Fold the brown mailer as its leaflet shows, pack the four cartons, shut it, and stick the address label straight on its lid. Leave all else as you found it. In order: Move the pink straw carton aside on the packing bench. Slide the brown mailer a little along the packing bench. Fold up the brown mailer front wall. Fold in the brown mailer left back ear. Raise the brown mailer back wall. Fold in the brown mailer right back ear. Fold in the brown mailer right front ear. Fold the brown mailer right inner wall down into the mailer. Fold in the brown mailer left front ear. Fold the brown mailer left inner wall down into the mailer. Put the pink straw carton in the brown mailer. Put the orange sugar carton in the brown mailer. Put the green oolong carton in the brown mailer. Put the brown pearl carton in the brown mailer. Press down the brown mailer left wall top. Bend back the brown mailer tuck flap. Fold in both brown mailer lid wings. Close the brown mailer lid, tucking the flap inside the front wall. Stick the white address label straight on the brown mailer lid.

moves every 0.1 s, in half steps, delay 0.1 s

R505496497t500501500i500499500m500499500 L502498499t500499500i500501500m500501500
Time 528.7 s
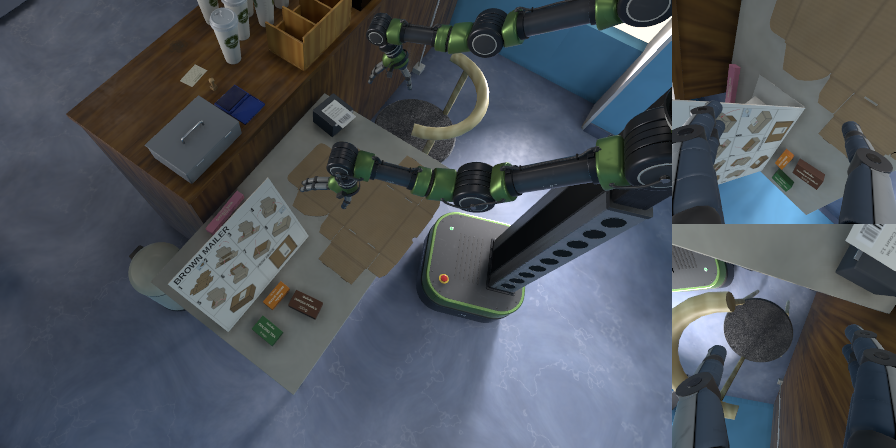C567 R566802523500600500403500525126t500425646i512574647m488574647e624717494 L506789397454588512585548478126t500575645i512426647m488426647e601726373

R495500495497512510500t500509500i500491500m500491500 L528512503508508500500t500491500i500509500m500509500
R479508486491532525500t500512500i500488500m500488500 L567532512519520499500t500488500i500512500m500512500
R468508481486548538500t500511500i500489500m500489500 L607548518529530499500t500489500i500511500m500511500
R462504478482558545500t500510499i500490499m500490499 L624546523535534501500t500489500i500510500m500510500
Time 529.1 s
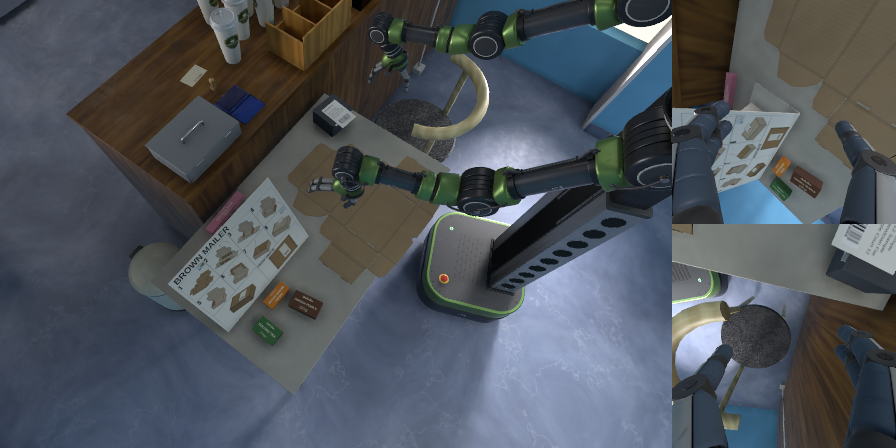C567 R563803522492600498406493535111t500435646i512564647m488564647e626719494 L512792399455587520584549476112t500566646i512436647m488436647e605729372

R464492478477560546500t500511500i500489500m500489500 L633538523535536501500t500495501i500504501m500504501
R466482479476560543500t500511500i500489500m500489500 L635526521534536503500t500482501i500514501m500514501
R470468480470560542500t500512500i500488500m500488500 L635516521534536505500t500499500i500501500m500501500
R475456479467558539500t500511500i500489500m500489500 L637506520534534505500t500486500i500511500m500511500
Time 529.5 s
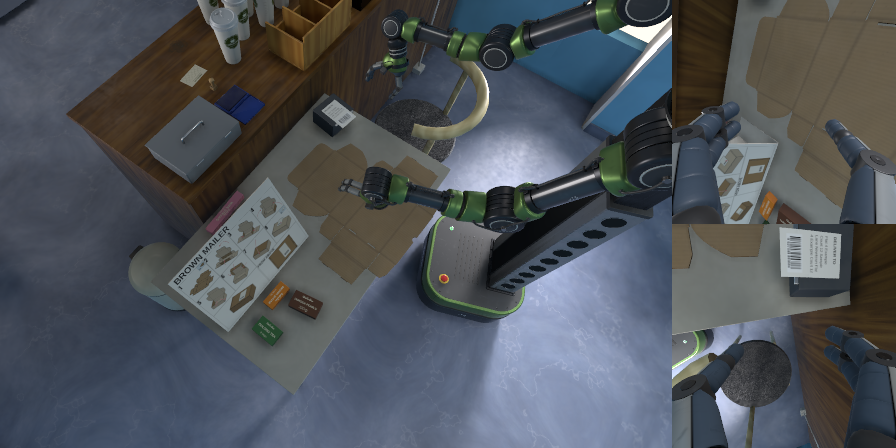C567 R556802518465593493428478566086t500447646i512551647m488551647e636729493 L535798403461580546577555469089t500552647i512446648m488446648e625742366

R483442477463556538500t500511500i500489500m500489500 L636494520533532507500t500506499i500497499m500497499
R492430475459554537500t500511500i500488500m500488500 L636482518533532509500t500505499i500497499m500497499
R501418471455552536500t500501500i500499500m500499500 L637472516532532511500
R508406471450550534500t500511498i500492499m500492499 L635464515530532510500
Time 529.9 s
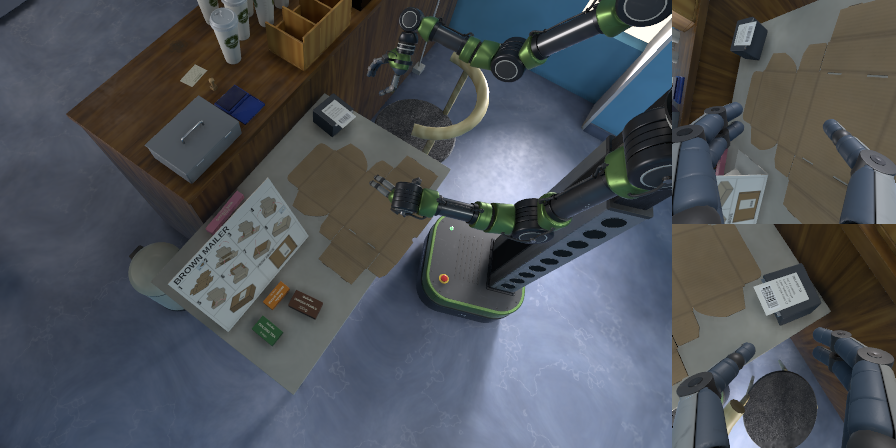C567 R552792515443581490460483590060t500460646i512538647m488538647e649737490 L558797407469567567568565467092t500555646i512446647m488446647e646749360

R511420476458538526500t500504500i500496500m500496500 L633458513528530510500
R508452486475522516500t500505500i500495500m500495500 L629452512528528512500
Rt500511498i500491499m500491499 L625446511528526512500
Rt500522494i500483496m500483496 L621440512527526514500
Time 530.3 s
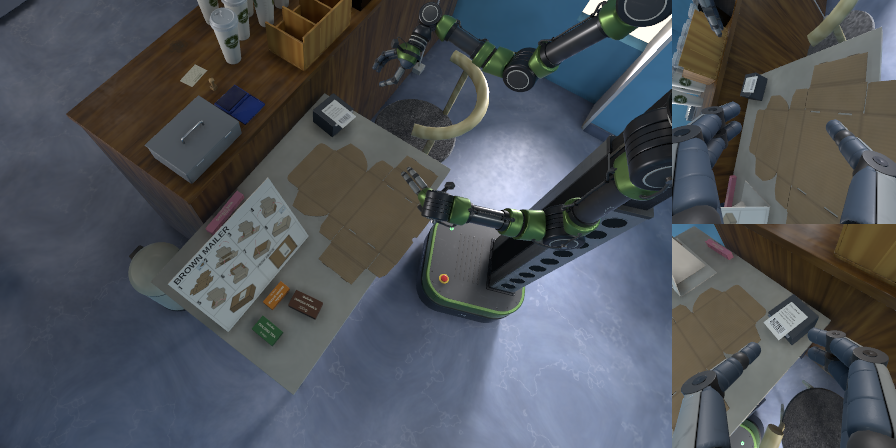C567 R553780511430570487481499598050t500466645i512534647m488534647e659743486 L581789410478553582558575468095t500557646i512445647m488445647e666751357

Rt500499500i500501500m500501500 L619436511527526514500
Rt500491502i500506501m500506501 L620432509527526515500
L595444507522520512500
R502496499 L557466503
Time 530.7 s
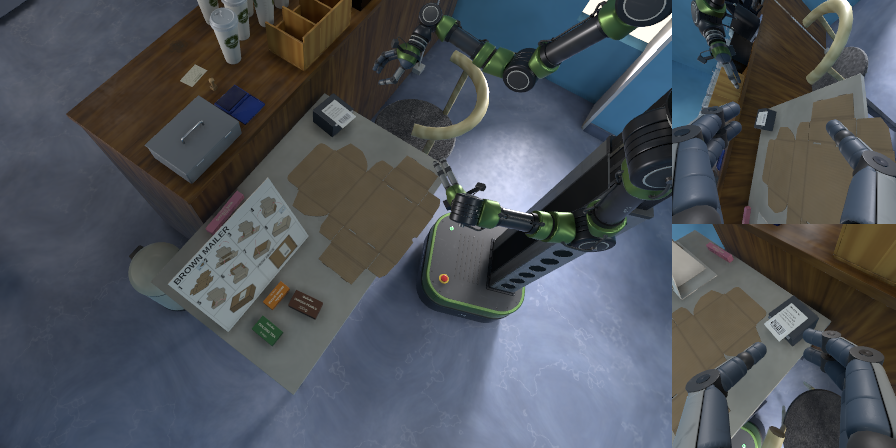C567 R553780511429570487482500598044t500469645i512531646m488531646e660743486 L602778412488537592547584472095t500557646i512445647m488445647e684748355

L523486500506506502500
L504498499
hold
R501500498
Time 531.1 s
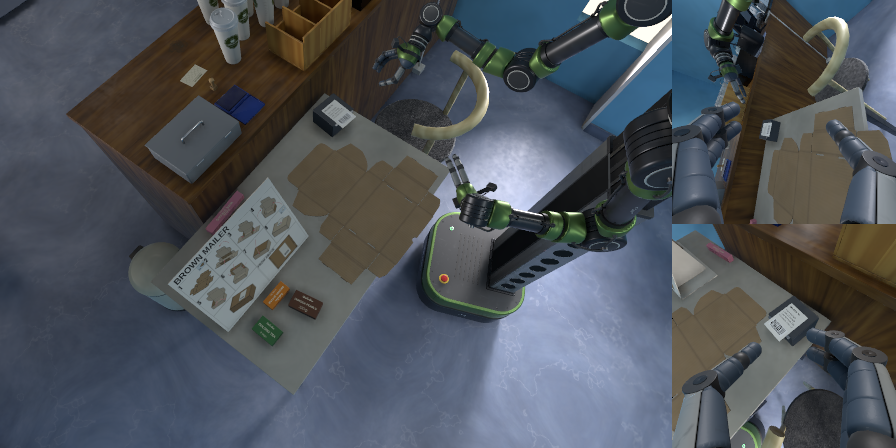C567 R553779511429570487482500598049t500466645i512533646m488533646e660743486 L607775412491534594544586474095t500557646i512445647m488445647e690747354

hold
hold
R505496497 L505498497
hold
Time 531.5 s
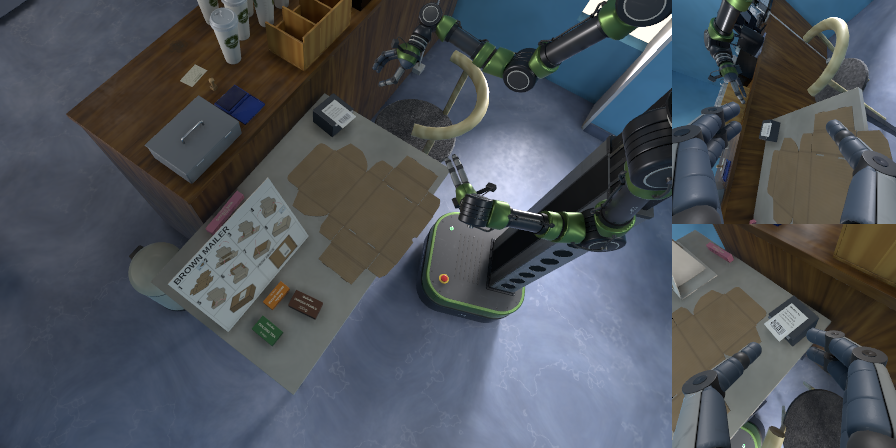C567 R553780511429570487481500598049t500466645i512533646m488533646e660743486 L607775412491534594544586474095t500557646i512445647m488445647e690747354

R503498497
hold
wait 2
B500501500
B502507500
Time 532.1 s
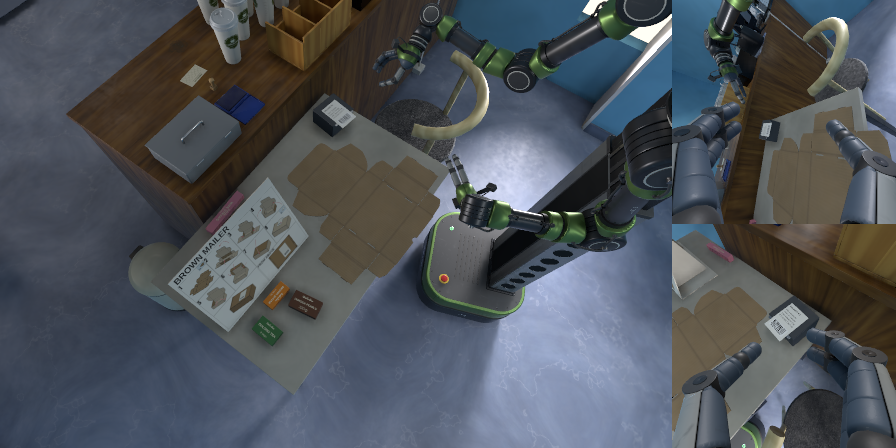C567 R553779510429570487481500598049t500466645i512533646m488533646e660743485 L607775412491534594544586474095t500557646i512445647m488445647e690747354

B506519501
B510532502
B514543503
B517552504
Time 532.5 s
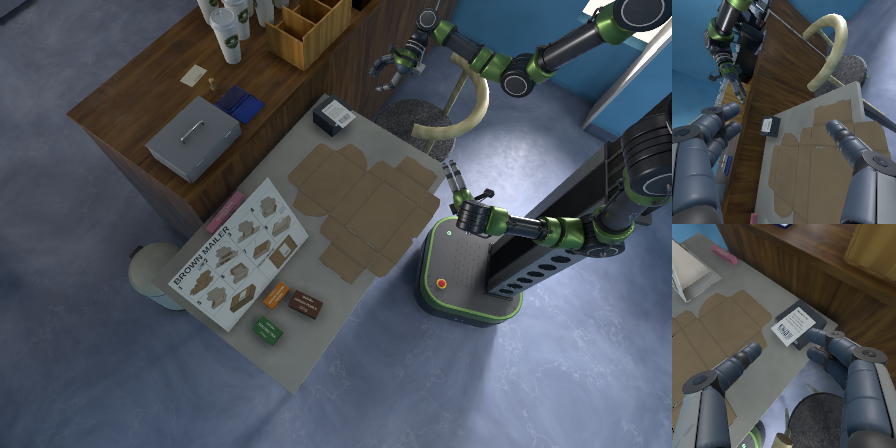C567 R549780503429569486481500598049t500466645i512533646m488533646e656743479 L602775405490534594544586473095t500557646i512445647m488445647e686747348

B518558504
B519561504
L506498502 B519561504
B518558504
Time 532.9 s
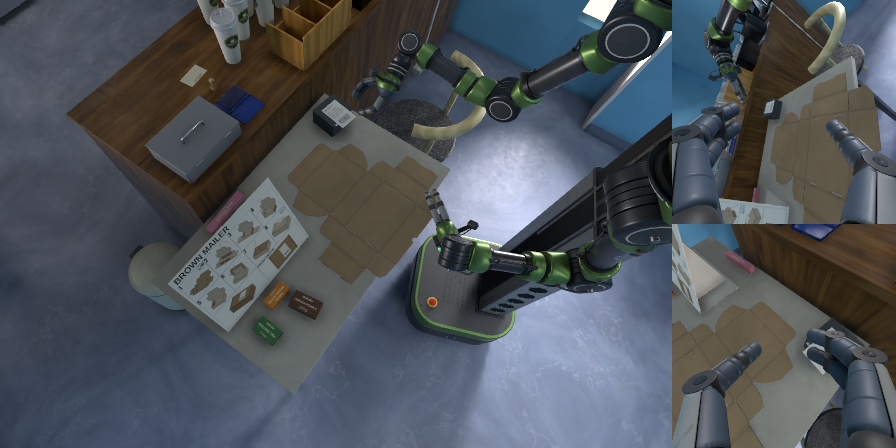C567 R533779477430570486480499598049t500466645i512533646m488533646e642743457 L587775380489533594545586475095t500557646i512445647m488445647e673747327

B516553504
B514545503
B511535502
B508524501
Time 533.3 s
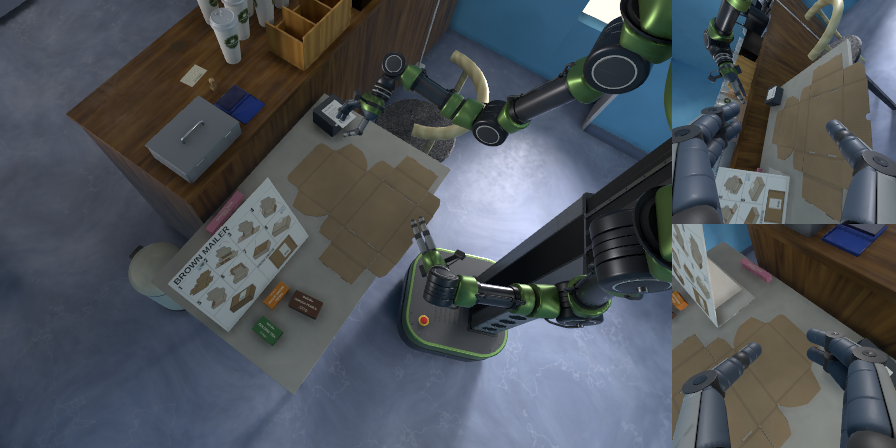C567 R520779456430570485479499598049t500466645i512533646m488533646e629743436 L576775359488533594545586475095t500557646i512445647m488445647e662747306

B504512501
B505504501
B513504501
B525509502
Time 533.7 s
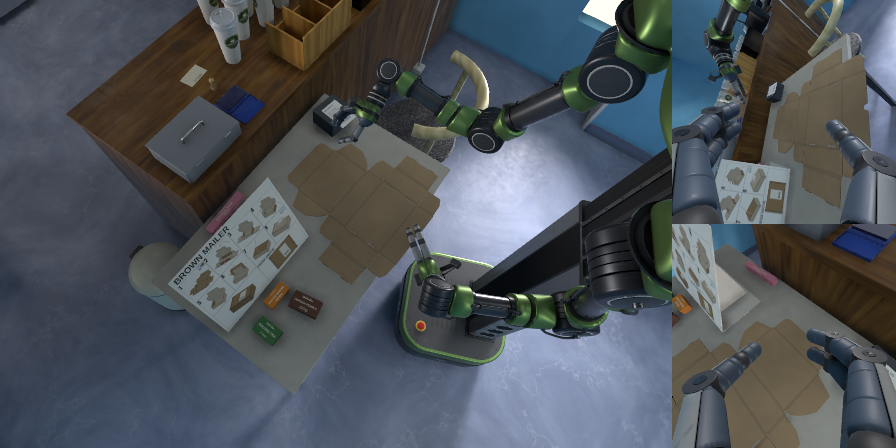C567 R517779452430569485479499598049t500466645i512533646m488533646e625743430 L574775355488534593545586475095t500557646i512445647m488445647e658746300

B536513503
B544517504
B551520504
B554522505
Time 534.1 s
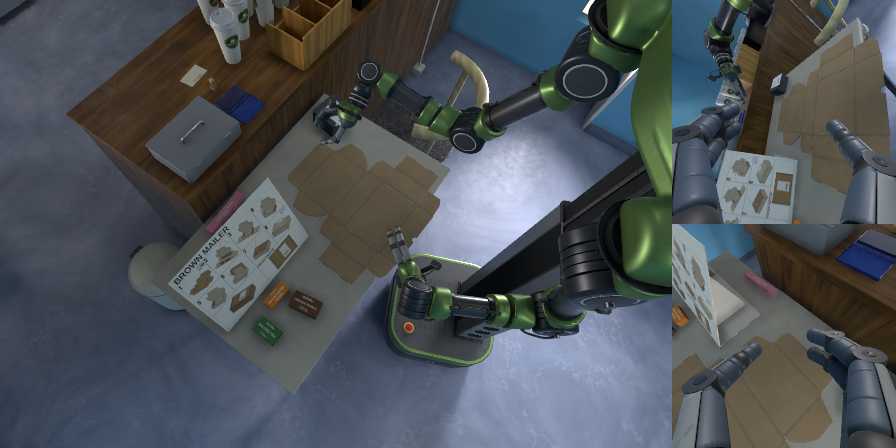C567 R499779448430569484478500597049t500466645i512533646m488533646e610743428 L557775352487534593545586475095t500557646i512445647m488445647e644747298

B555522505
B553520505
B548518504
B542516503
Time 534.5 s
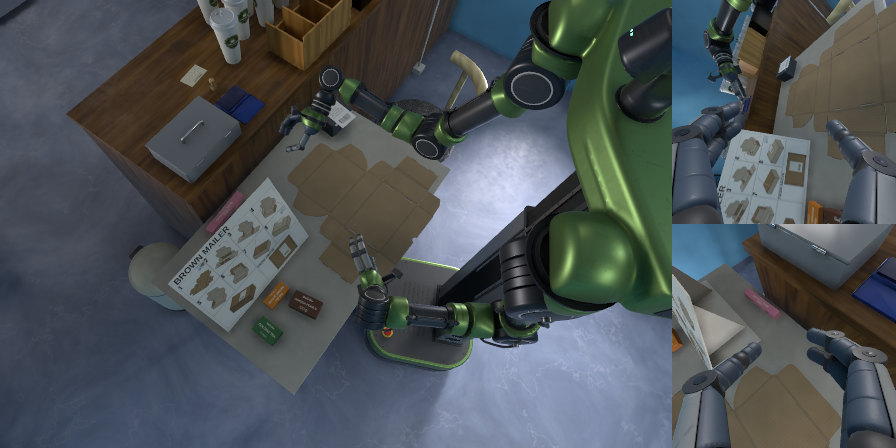C567 R473780442430570483476499597049t500466645i512533646m488533646e584743423 L531775347486534593546586476095t500557646i512445647m488445647e620747294

B533513503
B524509502
B512505501
hold
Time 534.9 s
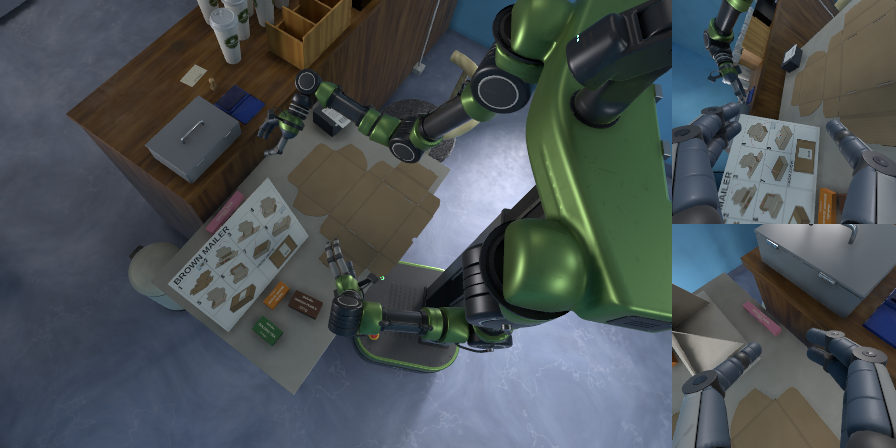C567 R458780438430570483476499597049t500466645i512533646m488533646e568744420 L517775343485534593546586476095t500557646i512445647m488445647e606746291

hold
hold
hold
hold
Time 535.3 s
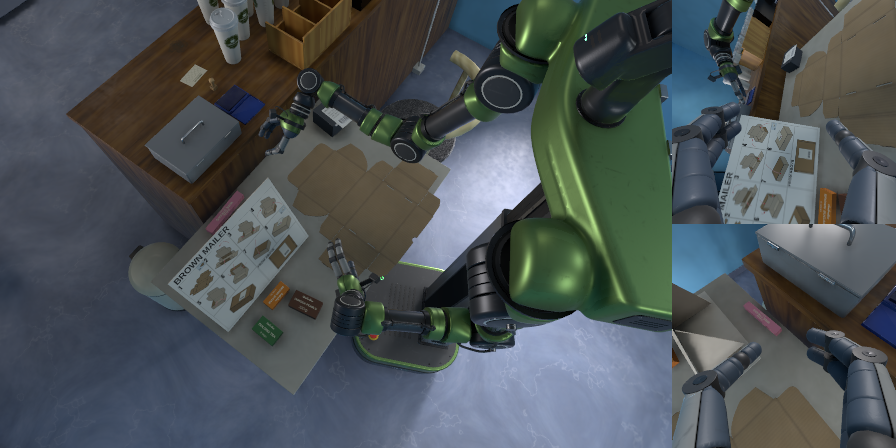C567 R460779439430569483476500597049t500466645i512533646m488533646e567744420 L519774344485534593546586476095t500557646i512445647m488445647e605746291

hold
hold
hold
hold
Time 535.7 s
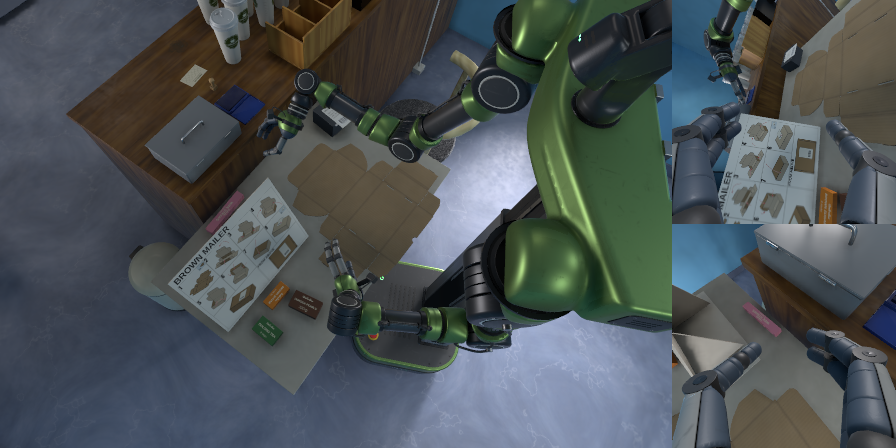C567 R458780439430570483476500597049t500466645i512533646m488533646e567743420 L517775344485534593546586476095t500557646i512445647m488445647e604747291

hold
hold
hold
R501500498
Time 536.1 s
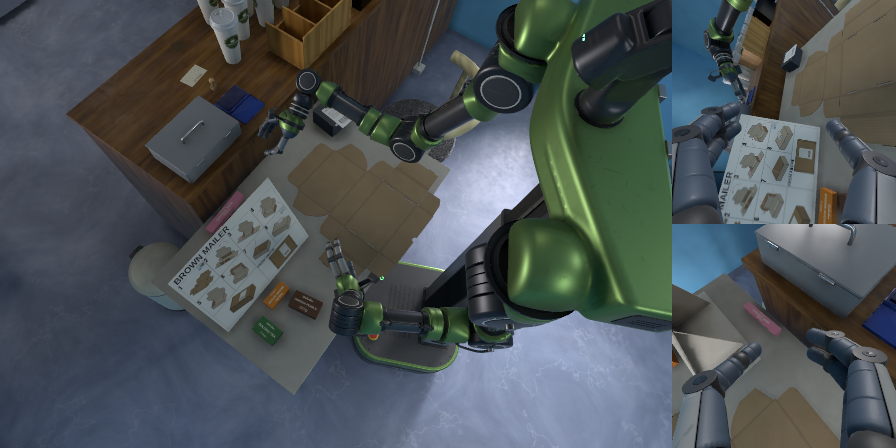C567 R459779439430570483476500597049t500466645i512533646m488533646e567743420 L518775344485534593546586476095t500557646i512445647m488445647e604747291

R502506499e500508500 L502506499e500508500
R502516499e500520500 L502518499e500520500
R502532499e500534500 L504534499e500536500
R502546499e498546499 L502548499e498546499
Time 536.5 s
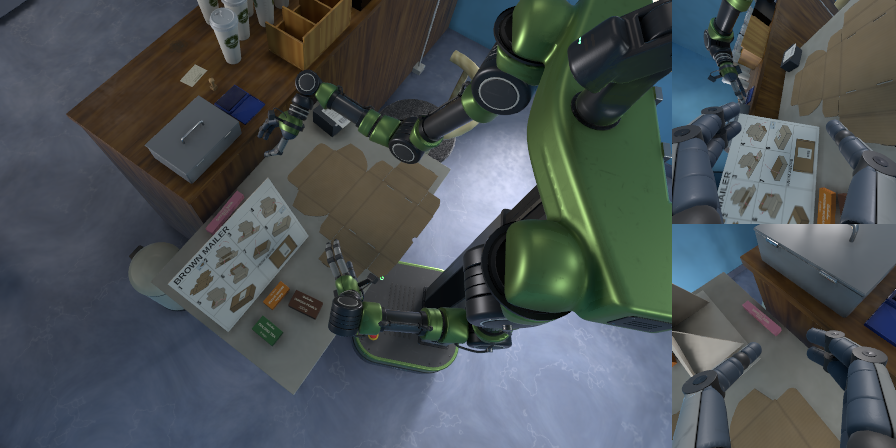C567 R459781439430570483476500597049t500466645i512533646m488533646e567745420 L518777344485534593546586476095t500557646i512445647m488445647e604748291

R502560499e500550500 L502560499e498552499
R502560499e500552500 L501562498e498552499
R502556499e500550500 L501556498e498552499
R502550499e498550501 L502552499e498552499
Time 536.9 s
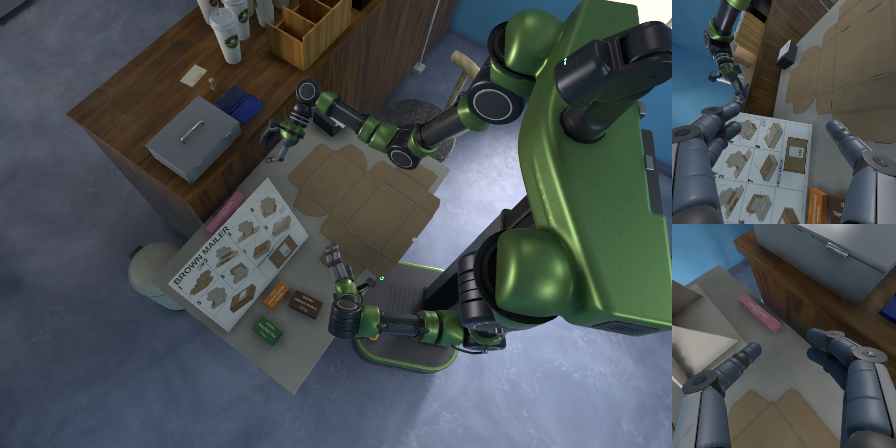C567 R459791439430570483476500597049t500466645i512533646m488533646e567753420 L518787344485534593546586476095t500557646i512445647m488445647e604756291

R502550499e498550501 L502550499e498552499
R502550499e498550501 L502550499e498552499
R502548501e498550501 L502548499e498552499
R500550500e498550501 L502552501e498552499
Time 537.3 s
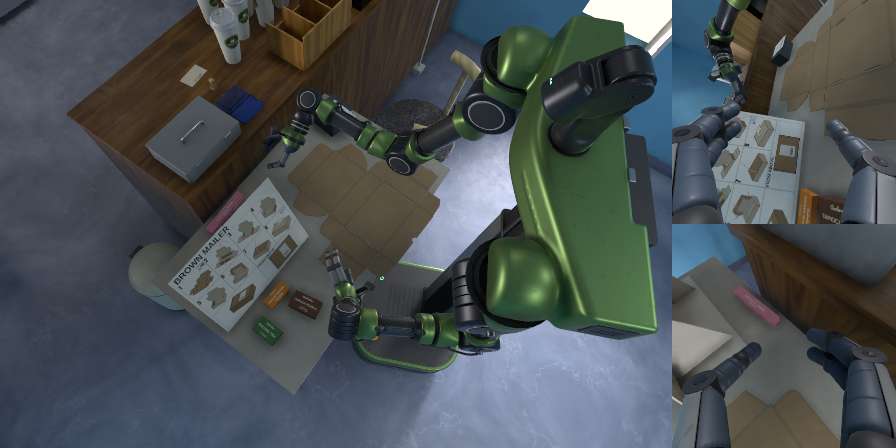C567 R459801439430570483476500597049t500466645i512533646m488533646e567762420 L518796344485534593546586476095t500557646i512445647m488445647e604765291

R500550500e498552501 L502550501e498552499
R501552498e500552500 L502552499e498552499
R502550499e500552500 L502550499e498552499
R502548499e500552500 L502550499e498552499
